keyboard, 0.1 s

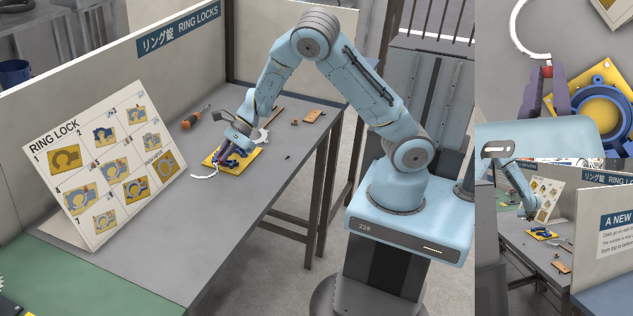R -50 756 1150, -60 66 -45, -60 1 80, 13. Camera 1679, 0 55 83, 100 0 0

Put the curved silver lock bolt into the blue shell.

> d1 r1 w12 q7 x13
